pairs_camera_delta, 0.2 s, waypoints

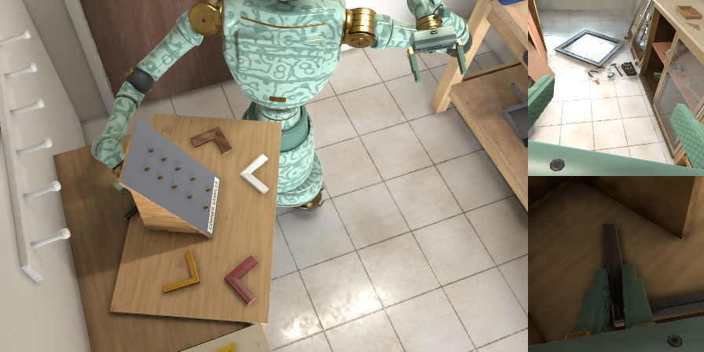R -347 76 1652, 63 74 23, -64 66 -40, 13. L 469 -274 1402, 15 97 -18, -98 16 6, 110. Base. Camera 1502, 2 -50 -86

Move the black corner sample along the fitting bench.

R: position x=-3 y=-9 z=-6 rotation rx=+0.5 ry=-0.7 rz=-0.2 grip=-13 | L: position x=+0 y=+0 z=+0 | base forward=+0 left=+0 turn_left=+0.0
